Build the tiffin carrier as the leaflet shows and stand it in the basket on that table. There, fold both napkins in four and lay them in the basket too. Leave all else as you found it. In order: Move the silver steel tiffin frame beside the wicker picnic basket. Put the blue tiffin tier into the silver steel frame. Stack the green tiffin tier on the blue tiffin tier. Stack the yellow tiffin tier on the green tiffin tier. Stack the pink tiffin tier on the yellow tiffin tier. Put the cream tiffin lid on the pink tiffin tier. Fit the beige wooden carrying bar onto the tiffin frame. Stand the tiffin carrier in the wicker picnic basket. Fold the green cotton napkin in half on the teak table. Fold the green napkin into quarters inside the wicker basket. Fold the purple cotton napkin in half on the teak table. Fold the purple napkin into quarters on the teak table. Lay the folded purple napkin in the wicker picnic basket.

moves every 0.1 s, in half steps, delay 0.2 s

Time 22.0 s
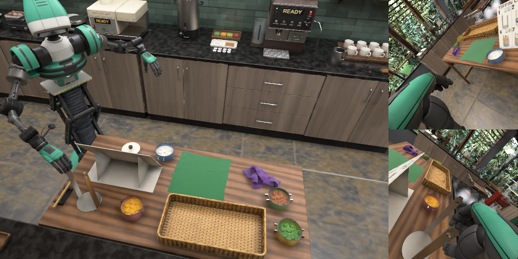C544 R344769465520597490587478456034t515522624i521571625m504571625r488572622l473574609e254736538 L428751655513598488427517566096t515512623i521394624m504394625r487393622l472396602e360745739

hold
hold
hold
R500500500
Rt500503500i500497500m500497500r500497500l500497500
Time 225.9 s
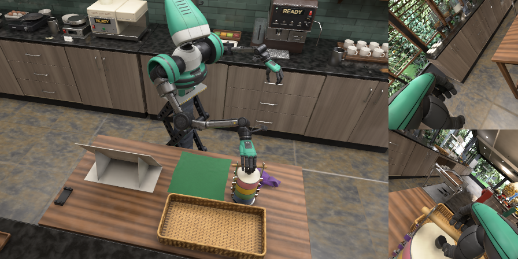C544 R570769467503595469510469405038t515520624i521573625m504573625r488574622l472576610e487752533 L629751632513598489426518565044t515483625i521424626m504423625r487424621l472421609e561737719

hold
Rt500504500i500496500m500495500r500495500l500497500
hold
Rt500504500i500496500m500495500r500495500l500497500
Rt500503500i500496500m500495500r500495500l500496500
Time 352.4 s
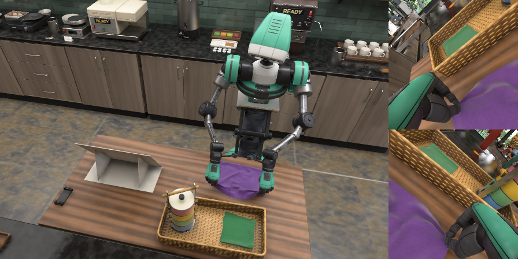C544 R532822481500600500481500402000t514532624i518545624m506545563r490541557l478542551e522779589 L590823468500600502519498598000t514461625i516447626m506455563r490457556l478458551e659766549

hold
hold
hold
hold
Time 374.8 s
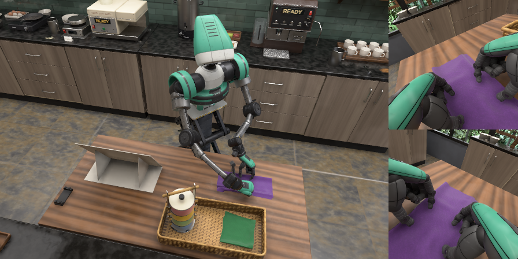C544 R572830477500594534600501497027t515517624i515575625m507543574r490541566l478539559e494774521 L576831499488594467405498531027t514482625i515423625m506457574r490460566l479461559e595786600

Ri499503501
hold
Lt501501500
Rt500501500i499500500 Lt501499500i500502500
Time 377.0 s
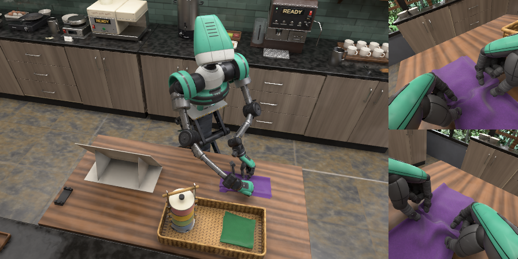C544 R572830477500594534600501497007t516533624i515568625m507543574r490541566l478539559e494774521 L576831499489594467405499530001t516465625i516441626m506457574r490460566l479461559e595786600

R498512499t499505500i500501500 Lt500496500i501509498
Rt499505499 Lt500499499i501506498
R500512500t499506499 Lt500491497i502513496m500500499r500500499l500500499
Rt499506499i500501500 Lt502483494i504521492m500500497r500500497l500500497
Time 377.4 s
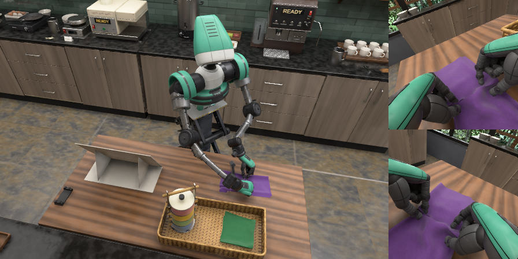C544 R572830477500594534600501497006t516535625i515569625m507543574r490541566l478539559e494774520 L576831499488594467405499530000t515462625i516445626m506457574r490460566l479461559e595786600

L500512500t502479492i505525490l501500497
Rt498505500 Lm500500497r500500497
Lm500500497r500500497l501499498
Rt498506500 Lm500500497l501500498
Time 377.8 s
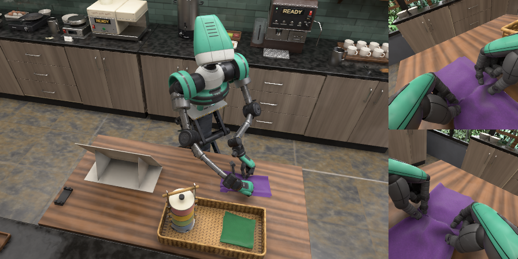C544 R572830477500594534600501497002t517539625i516569625m507543574r490541566l478539559e494774520 L575831499488594467405499530000t515463625i516448626m506457571r490460563l479461557e595786600

R502514501t498507499 Lm500500497r500500497l500500498
Ri499501500 Lm500500497r500500497l500500498
R502514501t498508497i500496500 Lm500500497l500500498
R502512501t499515494i501488498m500500497r500500498l501500498 Lm500500497r500499498l500499498
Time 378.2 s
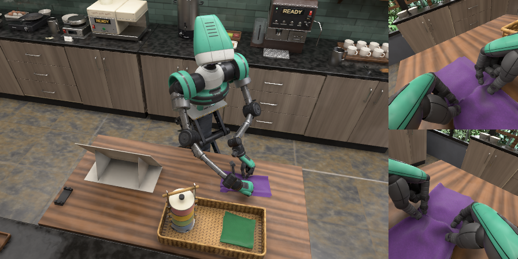C544 R572830477500594534600501497001t517540626i515570625m507543574r490541566l478539559e494774520 L575831499488594467405499530000t515463625i516448626m507457567r490460559l479460554e595786600

Rt500522490i502481495r500500497 Lr500499498l500499498
Rt501517492i502483495m500500497l501500497 Lm500499498
R496510499m500500497r500500497 Lr499499499l500499499
Rm500500497r500500497l501500497 Lm500499499
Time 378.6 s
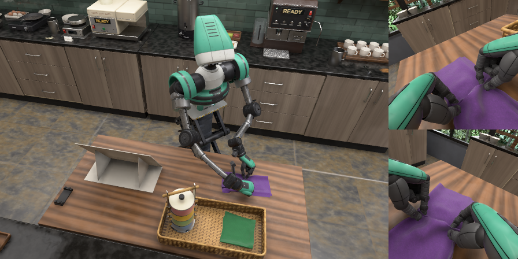C544 R573830478500594534600501497000t516548623i515564624m507543571r490540563l479539557e494774521 L576831499488594467405498531000t515463625i516448626m507456564r490459557l479459552e595786600

Rm500500497 Lm500499499r500498499
Rm500500497r500500497l500500498
Rm500500497l500500498
R497496498m500500497r500501497l500501498 L500498500
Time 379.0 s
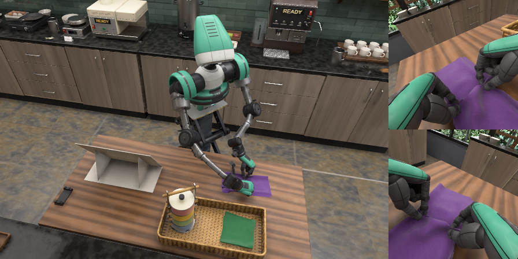C544 R573830478501594534600500497000t516549623i515564624m507543567r490540560l479539554e494774521 L576831499488594467405498531000t515463625i516448626m507455563r490458556l478459551e595786600

R497476498m500500497l500501498 L500478500
R499458497t501514494i502486496m500501498r500501498 L501462498
R500454500t501509497i502492498m500501498r500501498l500501499 L500454500
R502468501t500505499i501496499m500501499l500501499 L501468503
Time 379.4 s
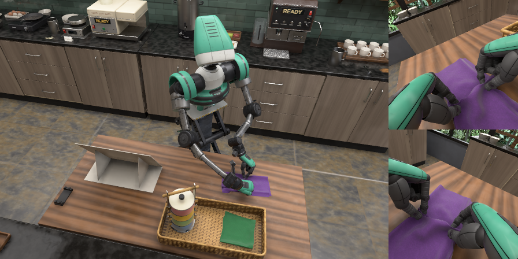C544 R572826477500594534600501497000t516549623i515564624m507544564r490541557l479540552e492774520 L576827499488594468405498531000t515463625i516448626m507455562r490457556l478459551e596786599

R500486500r500501499 L500486500
Rr499502499l500501499 L500498500
R500500500
L500500500
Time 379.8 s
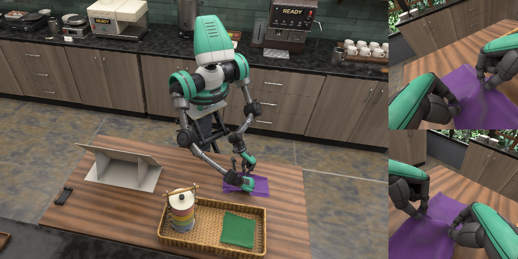C544 R572822477500594534600501497000t516549623i516565625m507545563r490542556l478541551e491774519 L576823499488594468405498530000t515463625i516448626m506455562r490457556l478459551e596785599

hold
hold
hold
R500478500 L500476500
R500454500 L500452500
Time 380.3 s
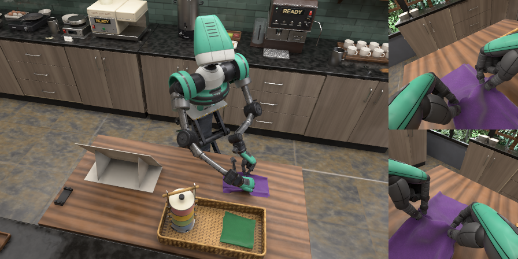C544 R572822477500594534600501497000t516549623i516565625m507545563r490543556l478542550e491774519 L576823499488594468405498530000t515463625i516448626m507455562r490457556l478459551e596785599

R501432498 L500430500e513482485
R500422500 L499420502e512478482
R500416500 L500414500e509476480
R500414500 L500414500e506474477
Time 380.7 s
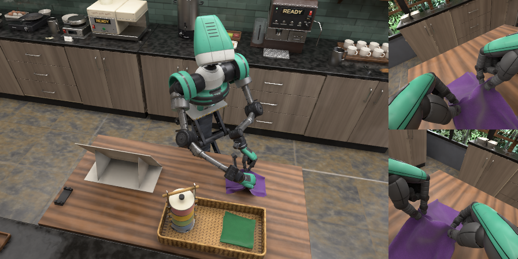C544 R572809477500594534600501497000t516549623i516565625m507545563r490543556l478542550e489771518 L576810499488594468405498530000t515463625i516448626m507455562r490457556l478459551e598782596

R500416500 L500414500e505472475
R501416498 L500414500e504472473
R500432500 L500430500e502474479
R500450500 L499448502
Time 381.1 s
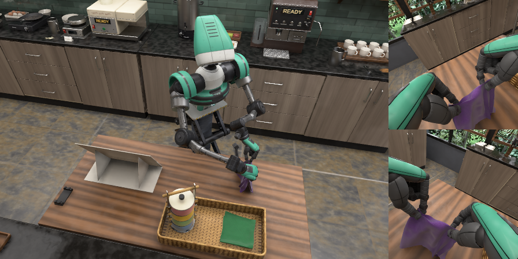C544 R572792477500594534600501497000t516549623i516565625m507545563r490543556l478542550e489766514 L576792499488594468405498531000t515463625i516448626m507455562r490457556l478459551e599777591

R500472500 L500472500
hold
hold
hold
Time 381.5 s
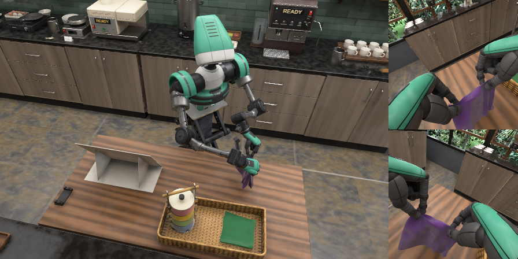C544 R572785477500594534600501497000t516549623i516565625m507545563r490543556l478542550e489764513 L576785499488594468405498531000t515463625i516448626m507455562r490457556l478459551e599774589

hold
hold
hold
R509500508500508500500 L513498509500508500500
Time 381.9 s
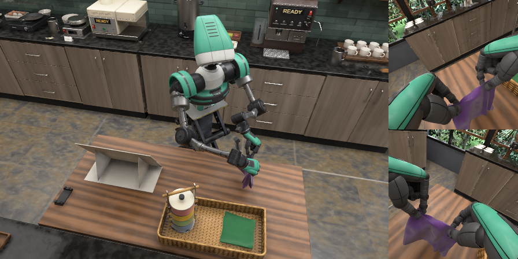C544 R572785477500594534600501497000t516549623i516565625m507545563r490543556l478542550e490764513 L576785499488594468405498531000t515463625i516448626m507455562r490457556l478459551e599774589

R518500517498516499500 L531498519499516497500
R527500528497526498500 L550498529498524496500e561506549
R535498538496532495500 L561500534496532495500e575500563
R538500543496536495500 L569500537497536493500e576500573
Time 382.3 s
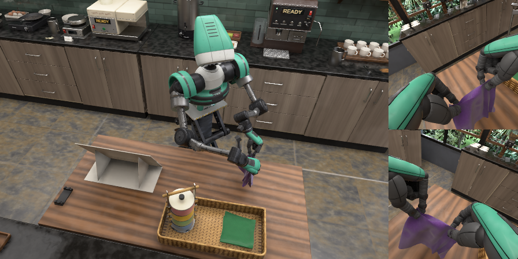C544 R576785480504594533599500486000t516549623i516565625m507545563r490543556l478542550e488767515 L581785502486594469408500540000t515463625i516448626m507455562r490457556l478459551e606775594

R538500543496536495500 L569500537497536493500e567500579
R537500545496536495500 L569500537497536493500e559496581
R537498545496536495500t500506497i501494498 L568498535499536494500t502478491e554490580
R539498546495536497500t500508497i501492498 L568498535499536494500e548486579
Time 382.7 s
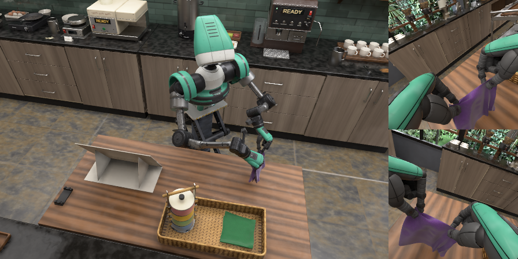C544 R584785490516595528592496462000t516549623i516564625m507545563r490543556l478542550e484774519 L596785509483594470422505562000t516463625i516448626m507455562r490457556l478459551e620774610

R539500546495536497500t500510496i501490497 L570498533496536495500e544482578
R541500547495536497500t500512495i501488497 L571500531496536495500
R539502546495536497500t501514494i502486496 L569500530497534493500
R531500536495530497500t501516493i502484495 L557500527499528494500
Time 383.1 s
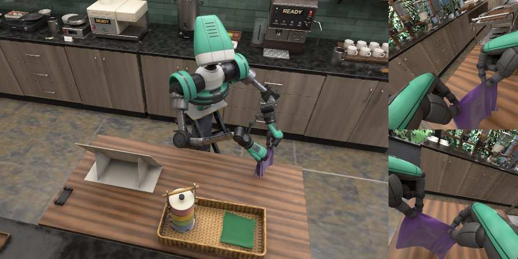C544 R593785499525595519579491440000t516549623i516564625m507545563r490543556l478542550e487779523 L609785515479594473441510580000t516463625i516448626m507455562r490457556l478459551e629771626

R521500526497522498500 L543500519499520497500
R509502511 L525498510498510499500
R502502501
hold
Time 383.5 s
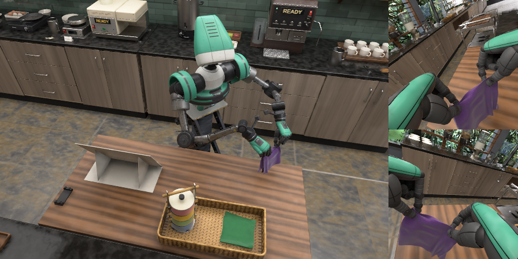C544 R599785506531594513569488429000t516549623i516564625m507545563r490543556l478542550e491781526 L618785519477594475454512588000t516463625i516448626m507455562r490457556l478459551e633768634

hold
hold
B500500499
B502502493
B506505483
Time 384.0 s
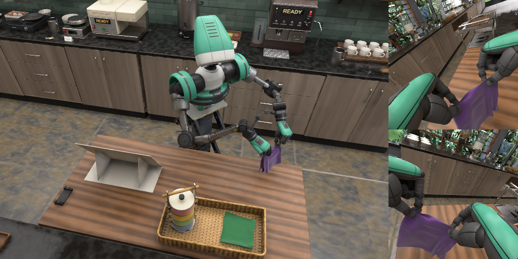C544 R599785506531594513569488428000t516549623i516564625m507545563r490543556l478542550e491781526 L618785519477594475454512588000t516463625i516448626m507455562r490457556l478459551e633768634

B510508471
R500504493501502503500 B513511460
B516515449
B519517440
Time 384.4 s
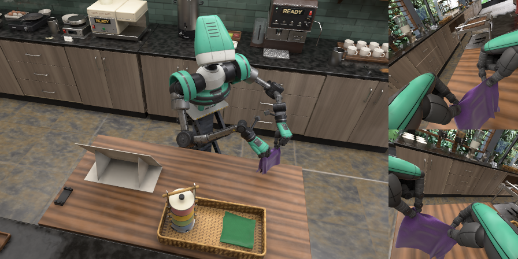C544 R596785500531594511564487424000t516549623i516564625m507545563r490543556l478542550e489781527 L615785513476594476460513591000t516463625i516448626m507455562r490457556l478459551e638768624

B522519432
R495502494 B525520426
L504502498 B526521421
B527522418
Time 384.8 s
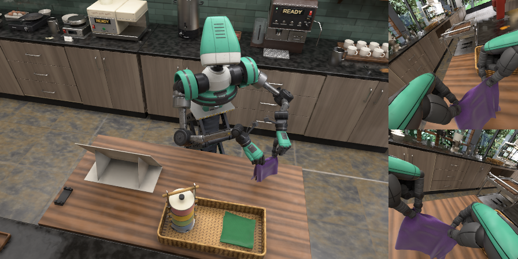C544 R585785486533594505549488414000t516549623i516564625m507545563r490543556l478542550e484781531 L606785494472594481477513596000t516463625i516448626m507455562r490457556l478459551e649768598

B527523418
B527522420
B525521423
B524520427
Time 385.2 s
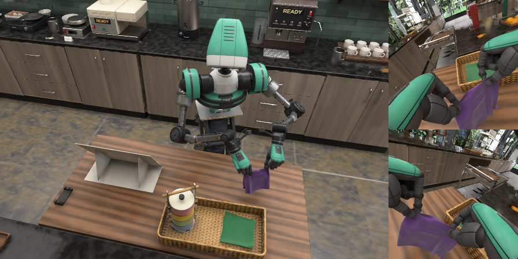C544 R566785469533594498528488405000t516549623i516564625m507545563r490543556l478542550e479781537 L589785472468594488500512599000t516463625i516448626m507455562r490457556l478459551e655768563

B521518434
B519516442
B515513452
B512511463
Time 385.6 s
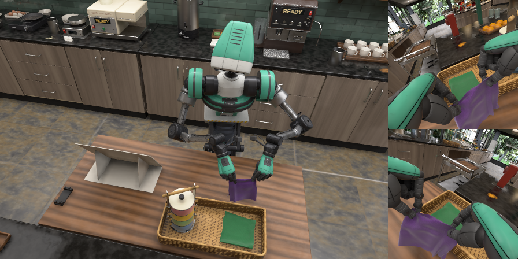C544 R547785459532594491508488401000t516549623i516564625m507545563r490543556l478542550e475781543 L570785457467594495520512597000t516463625i516448626m507455562r490457556l478459551e653768534

B508507475
B505504486
hold
hold
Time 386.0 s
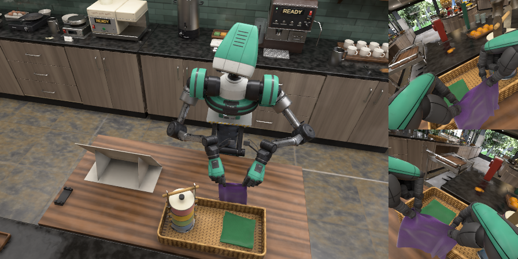C544 R537785455531594488498488401000t516549623i516564625m507545563r490543556l478542550e474781545 L560785452466594498529512595000t516463625i516448626m507455562r490457556l478459551e651768522

hold
hold
hold
hold
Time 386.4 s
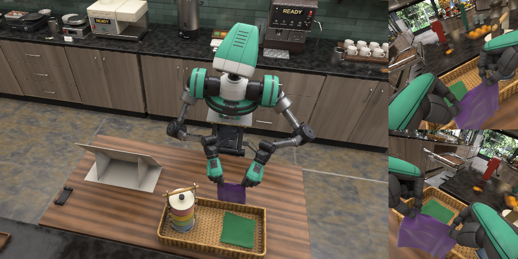C544 R537785455531594488498488401000t516549623i516564625m507545563r490543556l478542550e474781545 L559785452466594498530513595000t516463625i516448626m507455562r490457556l478459551e651768522

hold
R499498502500500500500 L499498502500500500500
hold
hold
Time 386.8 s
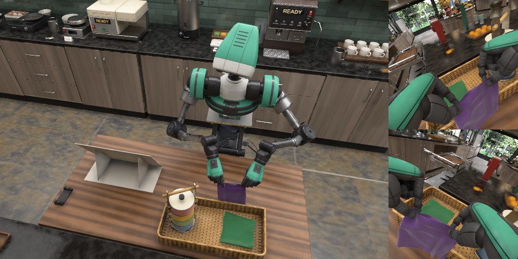C544 R537785455531594488498488401000t516549623i516564625m507545563r490543556l478542550e475781545 L560785452466594498530512595000t516463625i516448626m507455562r490457556l478459551e651768522

R498502499t501514494i502487496 L501500498
Rt501516493i502485495
Ri502484495
hold
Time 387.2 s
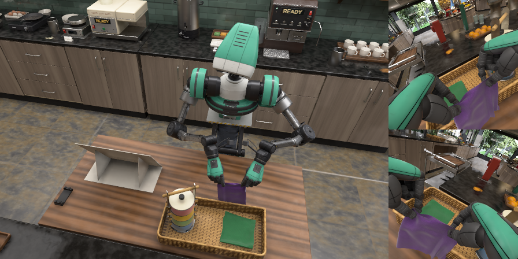C544 R537785455531594488498488401000t516549623i516564625m507545563r490543556l478542550e475782545 L560785452466594498530512595000t516463625i516448626m507455562r490457556l478459551e651768522

hold
Rt502517493
R497500501
hold
Rt502519492i503482494
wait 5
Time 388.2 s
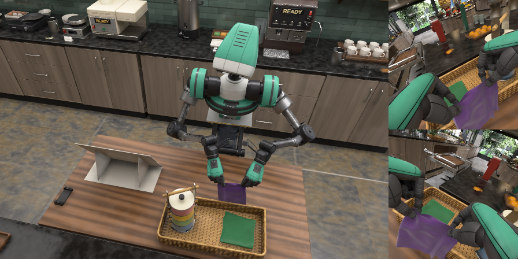C544 R537785455531594488498488401000t516550624i516564625m507545563r490543556l478542550e475782545 L559785452466594498530512595000t516463625i516448626m507455562r490457556l478459551e651768522

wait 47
R497508479 L500508478
R495518453 L498516453
R495526436501500498500 L496524435
R494530431499500497500 L495528429
R492536434497500498500 L495534433499500502500
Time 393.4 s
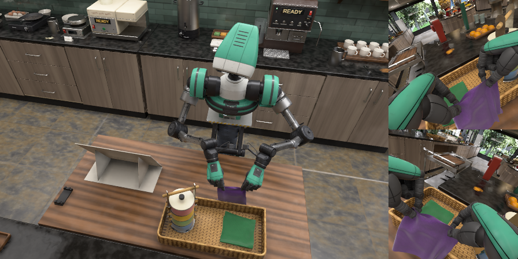C544 R536788447531594488498488401000t516550624i516564625m507545563r490543556l478542550e477780542 L559788444466594498530512595000t516463625i516448626m507455562r490457556l478459551e647768520

R492540441493500500500 L494538438496500502500
R493546447492502502500 L495544443492498502500
R492548448490502500500 L496548446489498502500
R491550450490500500500 L494550448489500502500
